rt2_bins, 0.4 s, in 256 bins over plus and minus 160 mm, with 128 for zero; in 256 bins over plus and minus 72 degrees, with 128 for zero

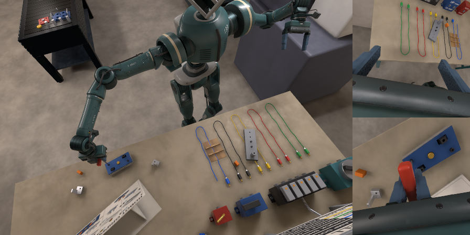R 219 -761 125, 1 0 -100, 43 90 0, 16. L 343 339 321, 58 -45 -68, -42 -88 23, 110. Base. Camera 700 -551 1025, -45 22 -87, 55 84 -7

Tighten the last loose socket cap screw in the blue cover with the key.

0 128 128 128 128 128 124 255 128 128 128 128 128 128 0 128 128 128
